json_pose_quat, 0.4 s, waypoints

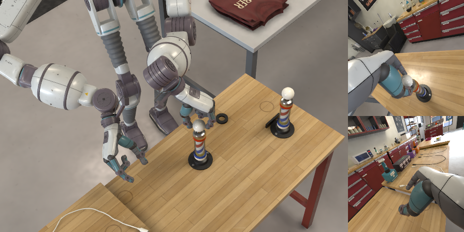R 740 -362 145, 68 36 -64, 47 -88 0, 38, tips 21 18 153, 21 98 155, 9 54 93. L 741 -110 211, 1 0 -100, -57 -82 0, 25, tips 21 -25 153, 23 -85 155, 9 -55 93. Base. Camera 1676 -664 1565, -57 28 -77, 51 86 -6
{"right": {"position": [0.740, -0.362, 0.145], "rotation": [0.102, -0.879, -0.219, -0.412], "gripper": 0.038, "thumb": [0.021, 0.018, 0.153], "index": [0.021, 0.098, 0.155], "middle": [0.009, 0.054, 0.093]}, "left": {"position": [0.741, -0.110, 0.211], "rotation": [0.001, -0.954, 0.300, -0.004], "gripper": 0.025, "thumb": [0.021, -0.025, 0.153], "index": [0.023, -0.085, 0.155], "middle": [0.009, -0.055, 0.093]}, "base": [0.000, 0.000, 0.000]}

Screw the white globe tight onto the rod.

{"right": {"position": [0.740, -0.362, 0.146], "rotation": [0.101, -0.877, -0.225, -0.413], "thumb": [0.021, 0.017, 0.153], "middle": [0.009, 0.054, 0.092]}, "left": {"rotation": [0.003, -0.953, 0.302, -0.004], "gripper": 0.007, "thumb": [0.023, -0.045, 0.149], "index": [0.026, -0.066, 0.150], "middle": [0.009, -0.054, 0.086]}, "base": [0.001, 0.000, 0.000]}
